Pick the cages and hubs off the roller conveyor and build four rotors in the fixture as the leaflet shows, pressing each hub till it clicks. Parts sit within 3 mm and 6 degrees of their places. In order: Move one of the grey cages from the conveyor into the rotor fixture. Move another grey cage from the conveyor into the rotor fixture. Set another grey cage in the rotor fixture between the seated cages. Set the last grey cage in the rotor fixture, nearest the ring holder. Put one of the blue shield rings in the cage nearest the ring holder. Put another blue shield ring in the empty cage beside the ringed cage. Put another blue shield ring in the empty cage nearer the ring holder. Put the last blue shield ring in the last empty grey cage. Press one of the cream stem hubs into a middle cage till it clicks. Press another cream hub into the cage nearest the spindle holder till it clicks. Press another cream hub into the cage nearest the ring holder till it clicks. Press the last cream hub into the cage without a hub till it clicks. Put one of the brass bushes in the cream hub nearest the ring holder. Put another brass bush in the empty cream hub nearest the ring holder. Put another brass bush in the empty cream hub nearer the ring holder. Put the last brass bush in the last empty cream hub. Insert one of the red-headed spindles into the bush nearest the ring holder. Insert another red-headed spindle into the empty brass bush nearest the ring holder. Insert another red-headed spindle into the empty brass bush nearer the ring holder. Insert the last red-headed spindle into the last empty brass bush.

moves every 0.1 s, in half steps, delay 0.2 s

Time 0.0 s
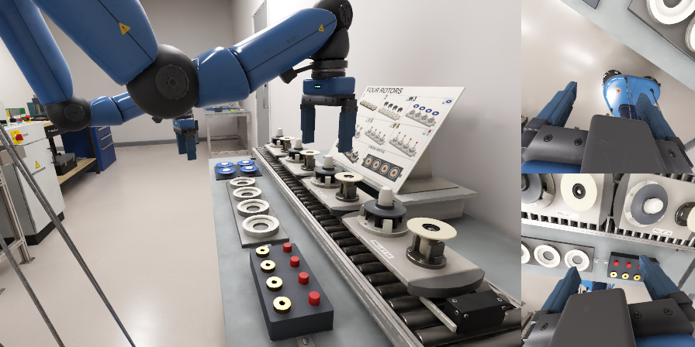C519 R533535388500600500553500415094e468502349 L435563484500600500553500415094e379517428

hold
B502502498
B506507493
B511515487
B516522481
B521527475
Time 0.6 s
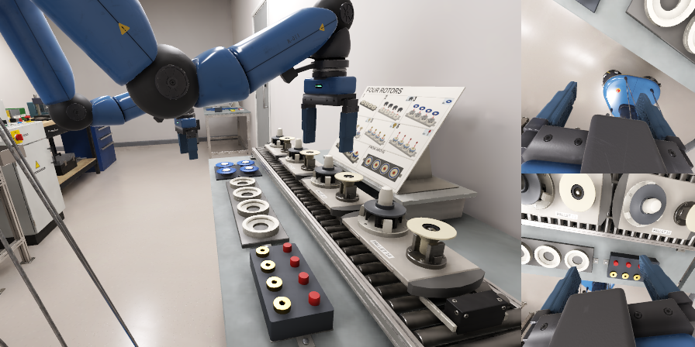C519 R534535388500600500552500415094e468502350 L437562485500600500552500415094e380517430

B526532470
B529537466
B531540462
B533541460
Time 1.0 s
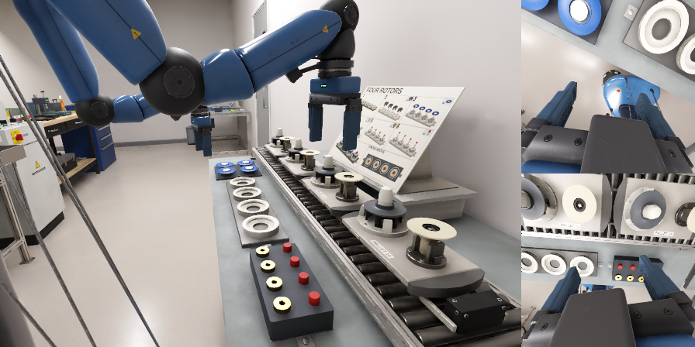C519 R537535391500600500546500411094e469502358 L447562495500600500546500411094e387517444

B534542460
B533542461
B532540463
R500500500 B529537466
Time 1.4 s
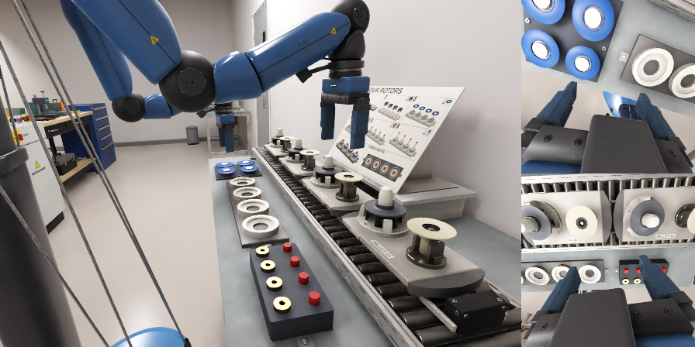C519 R543535395500600500535500406094e472502370 L466563509500600500535500406094e401517465

B526533469
B522528473
B517522479
B512515485
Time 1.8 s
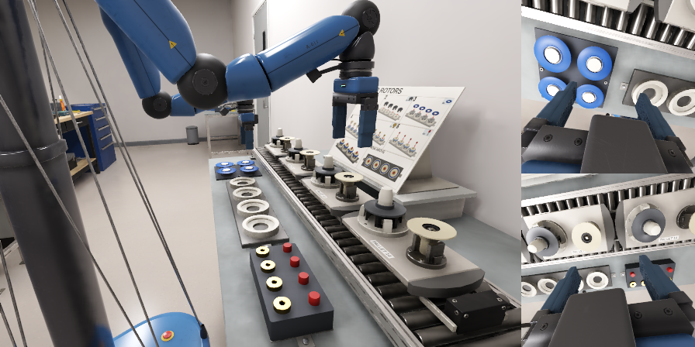C519 R550535399500600500523500403094e475502381 L487563521500600500523500403094e415517483

B506508492
hold
hold
hold
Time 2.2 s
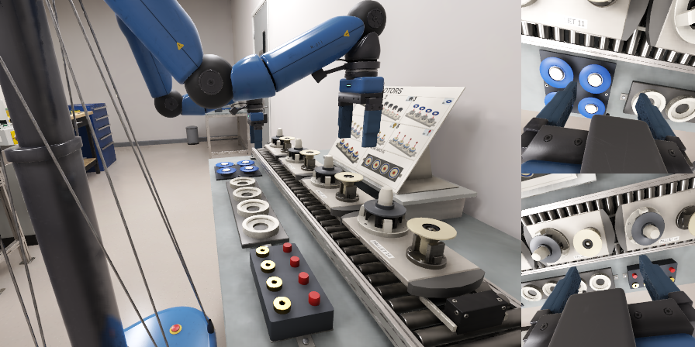C519 R553535399500600500520500402094e477502385 L494563524500600500520500402094e422517490

hold
hold
hold
R502502498500500498500 L510496497
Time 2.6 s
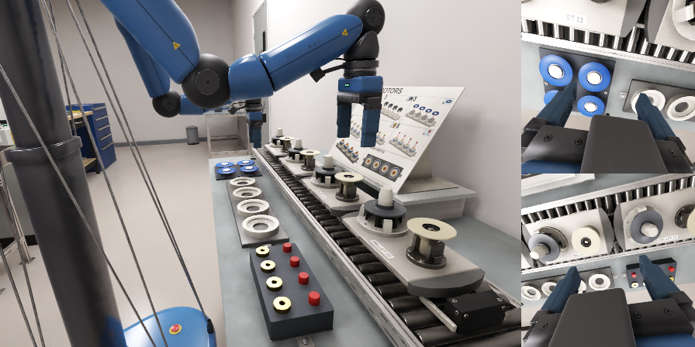C519 R552535398500600500520500402094e477502385 L494562523500600500520500402094e422517490

R504504492500500496500 L519486489
R505510482500498498500 L535476480500498500500
R508516471500496502500 L553468473500496500500
R518524459500496504500 L568462466500494500500
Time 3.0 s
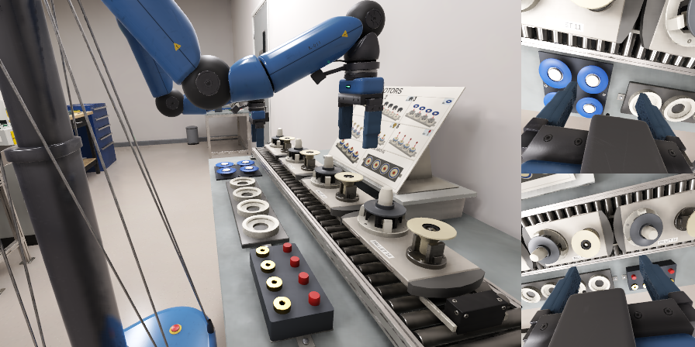C519 R553536398502600500520500402094e477502385 L497561522500600500520500402094e424516491

R523530451500494502500 L578462464500494500500
R523534447500492500500 L584466461500494500500
R521534447500492500500 L584472459500492500500
R517530453500494500500 L576480462498494500500
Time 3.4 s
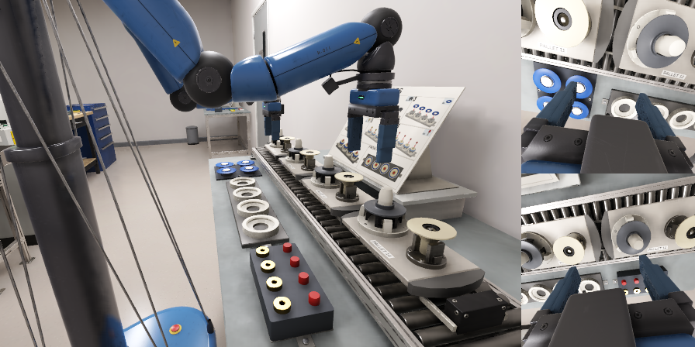C519 R557542388500600500524500403094e479501382 L513553514500600500524500403094e436512492

R516526461500494500500 L568490466498496498500
R510522469 L557500473500496498500
R507520480 L543506480
R505514490 L527508488
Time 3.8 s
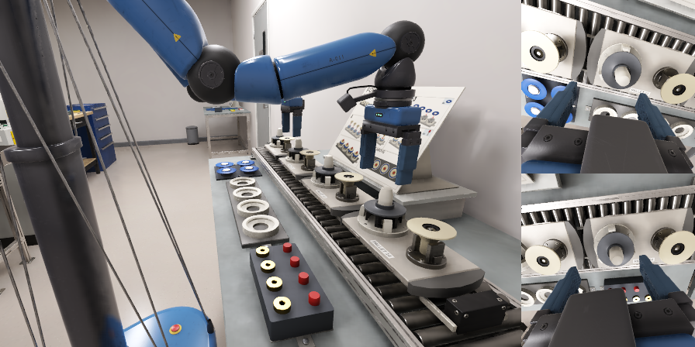C519 R561549378499600500529501404094e482499377 L530550506500600500529500404094e451505492

R502508496 L514508493
R500504498 L506506498
hold
hold
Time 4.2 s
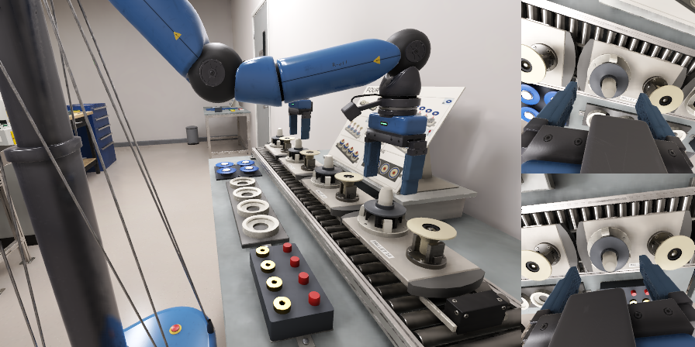C519 R562552376499600500529500404094e482498376 L535551504499600500529500404094e457501491

hold
hold
R498504498 L498504498
R498512498 L498512498
R498526498 L498524498
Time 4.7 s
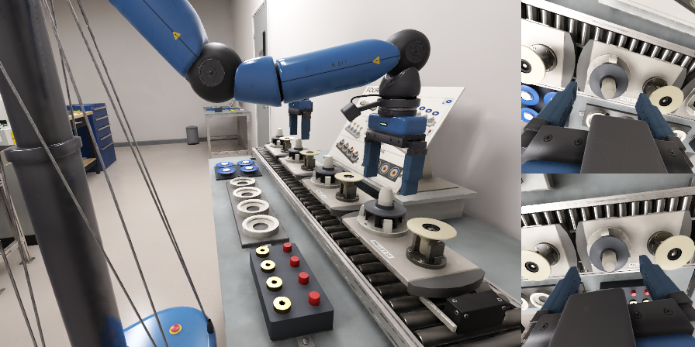C519 R562552376500600500529500404094e482498376 L535552504500600500529500404094e457501491

R498534498 L498534498
R498538498 L498538498
R500536500 L498538498
R500530500 L500530500
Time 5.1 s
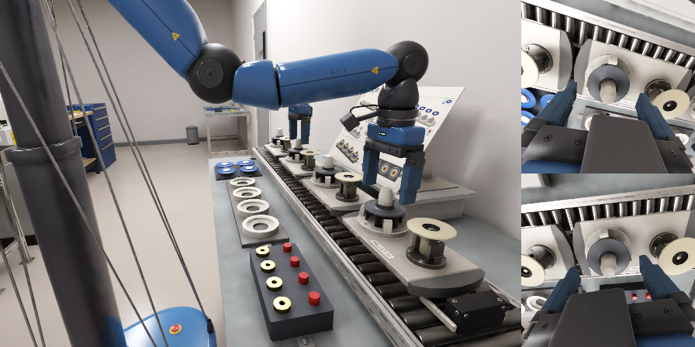C519 R562557375499600500529500404094e482499376 L535557503500600500529500404094e456502491

R500524500 L500522500
R500516500 L500514500
R500508500 L498510500
hold
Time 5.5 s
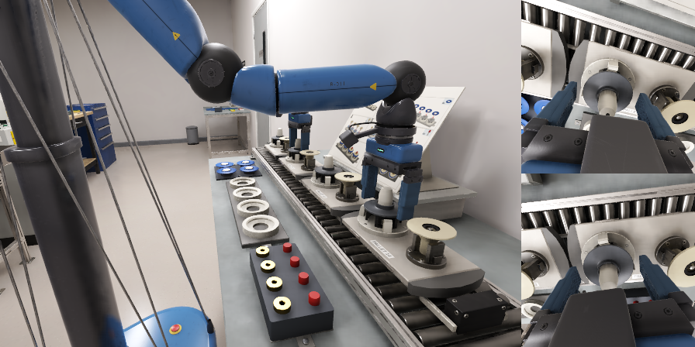C519 R562564375499600500529500404094e482499376 L535564503500600500529500404094e456502491

hold
R498500500500500500471 L500498500500500500471
hold
hold
hold
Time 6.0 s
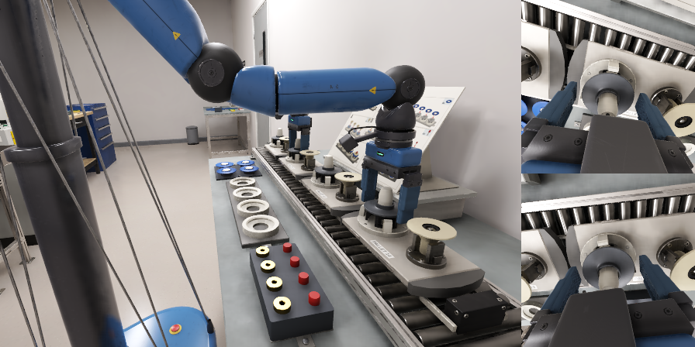C519 R562566375500600500529500404094e482499376 L535566503500600500529500404094e456502491

hold
hold
hold
hold
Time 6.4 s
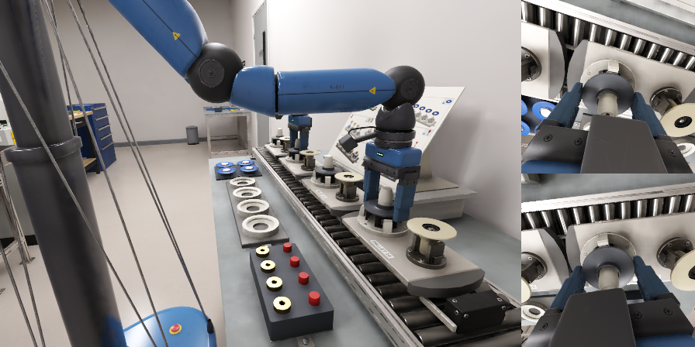C519 R562566375500600500529500404077e482499376 L535565503500600500529500404077e456502491

hold
hold
hold
R498498498
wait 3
R500484500 L498486500
R500468500 L498470500
R498446500 L498448500
R498428500 L500430498
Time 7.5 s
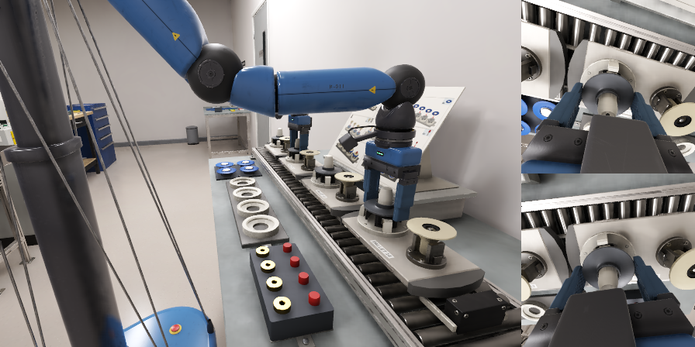C519 R562565375500600500529500404077e482499376 L535565503500600500529500404077e456502491

R498426500 L500428498
R494438502 L496438498
R479454511 L485452489
R457470522498498500500 L473468475500498500500
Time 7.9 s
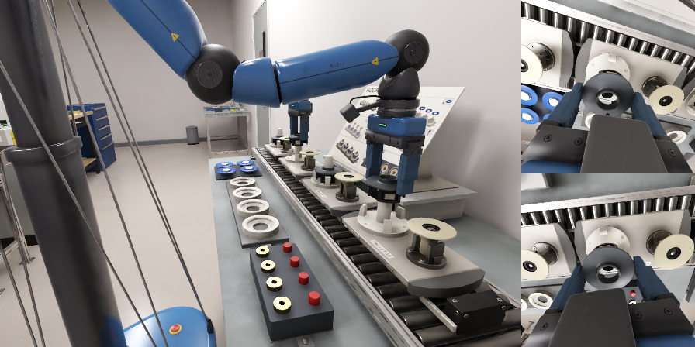C519 R561550375500600500529500404077e482499376 L535551503500600500529500404077e456502490

R438486531498494500500 L456484462500494500500
R424498538500490500500 L443496451500492502500
R416514541500486500500 L435514443500488502500
R414530543500482502500 L433532440500482500500
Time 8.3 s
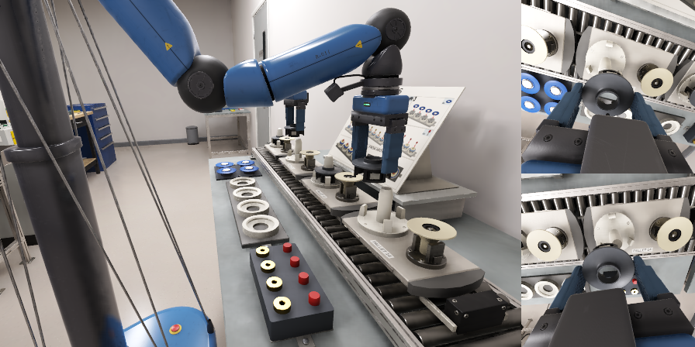C519 R553543380500600499531499405077e475504378 L529543498500600500531500405077e452505488

R414542543500480502500 L433544440498480500500
R416548543502480500500 L433548440498478500500
R416550543502478500500 L433550440500476500500
R414550543500478500500 L433552440500476500500
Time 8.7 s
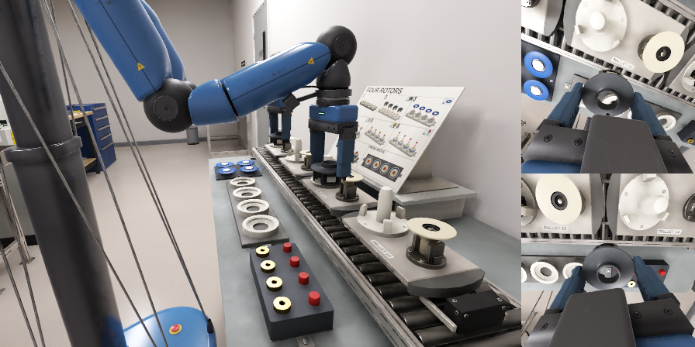C519 R536547388500600499541499409077e458513380 L516548486500600500541500409077e438512483

R414552543500478500500 L433552440498478500500
R416552543500480500500 L435552441498480500500
R424556540500482500500 L441554447500484500500
R434558534502486502500 L452558457500486500500
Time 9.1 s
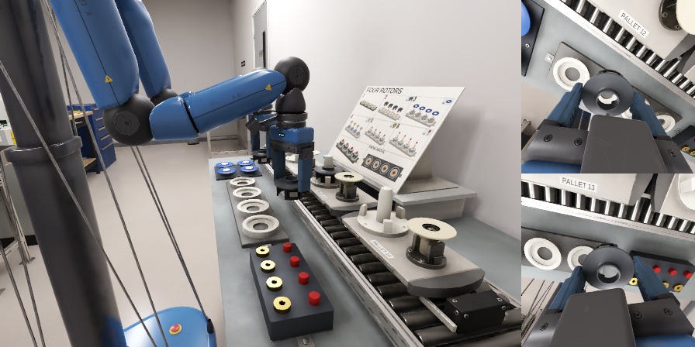C519 R517559397501600499556499417077e438518380 L501560473500600500557500418077e421517480

R453558523502492502500 L466556470498490500500
R473552514500496500500 L481550483
R488538507500498500500 L492536492
R496524502 L498520498500500500500
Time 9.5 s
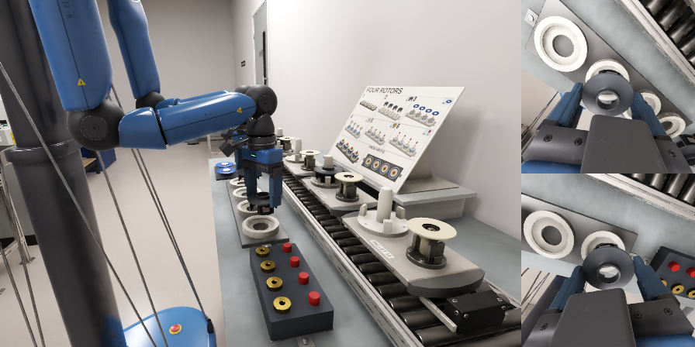C519 R501572405500600499566499425077e426519377 L489572462500600500566500425077e411519480

L498508498
hold
L498500500
hold
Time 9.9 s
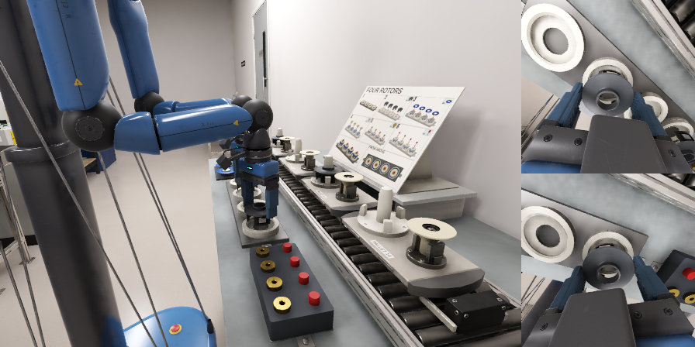C519 R499579406500600499567499426077e424519376 L488579460500600500567500426077e410519480

R500500500
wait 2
R500500500
hold
R500500500
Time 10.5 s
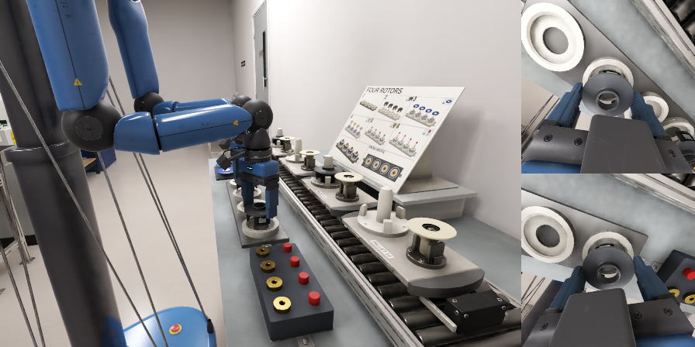C519 R499579406500600499567499426077e424519376 L487579460500600500567500426077e410519480

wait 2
R502506502 L502506502
R502512502 L502514502
R500516502 L500518502
R498518500 L500518500
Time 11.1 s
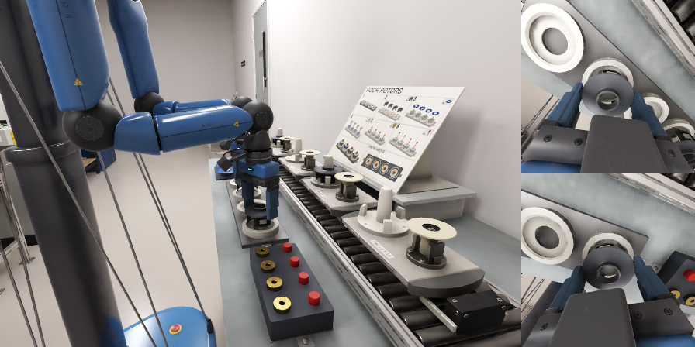C519 R499581406500600499567499426077e425519376 L488580460500600500567500426077e410519480

R500514500 L500514500
R500510500500500500517 L500508500500500500517
R500504500
hold
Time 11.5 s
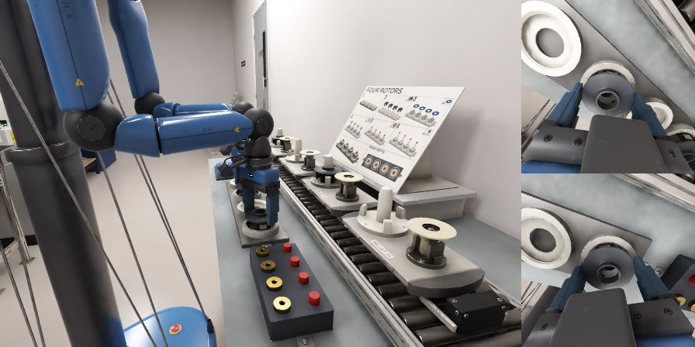C519 R499584407500600499567499426077e425519376 L488584460500600500567500426077e410519480

hold
hold
hold
hold
hold
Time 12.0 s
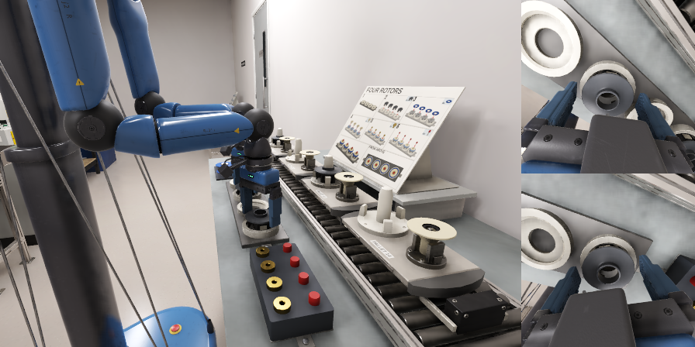C519 R499584407500600499567499426094e425519376 L488584460500600500567500426094e411519480

hold
R500494500 L500488500
R500486500 L500472502
R500474500 L503452512
R500462500 L508440528500502500500
R510452507500502500500 L515446555500506500500
